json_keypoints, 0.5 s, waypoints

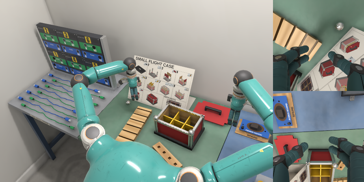R 498 -269 248, 0 0 -100, -100 0 0, 45, tips 0 -32 145, 12 30 146, -12 30 147. L 547 330 130, -2 -2 -100, 82 57 -3, 42, tips 0 30 146, 12 -29 147, -12 -29 147. Base. Camera -337 -371 1124, 60 47 -65, 52 -84 -12
{"right": {"points": [498.0, -268.4, 367.6, 530.0, -268.7, 247.5, 465.2, -268.6, 247.7], "thumb": [0.0, -31.6, 145.1], "index": [11.5, 30.2, 146.5], "middle": [-11.5, 30.3, 146.7]}, "left": {"points": [549.9, 332.0, 249.7, 572.4, 347.3, 128.8, 521.8, 312.0, 130.7], "thumb": [0.0, 30.0, 145.7], "index": [11.5, -29.0, 146.8], "middle": [-11.5, -28.8, 146.7]}, "base": [0.0, 0.0, 0.000]}

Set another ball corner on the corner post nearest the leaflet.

{"right": {"points": [498.1, -268.4, 367.5, 530.3, -268.7, 247.4, 465.2, -268.6, 247.6], "thumb": [0.0, -31.0, 145.0], "index": [11.5, 30.5, 146.4], "middle": [-11.5, 30.1, 146.6]}, "left": {"points": [576.0, 421.9, 165.8, 598.0, 438.4, 45.0, 548.5, 401.6, 46.7], "thumb": [0.0, 29.7, 145.7], "index": [11.5, -29.2, 146.6], "middle": [-11.5, -29.1, 146.4]}}
